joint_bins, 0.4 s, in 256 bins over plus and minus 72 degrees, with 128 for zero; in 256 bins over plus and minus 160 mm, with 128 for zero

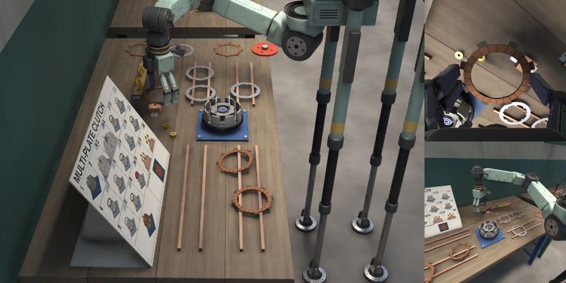R joints 27 106 -78 99 -73 99 -138, 673 210 107, 2 0 -100, 55 -83 1, 103. Torso joints 583. Base. Camera 490 1706 1052, 2 -80 -60, -100 -1 -1

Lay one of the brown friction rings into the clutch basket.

129 129 141 156 138 129 124 206 128 128 128 128
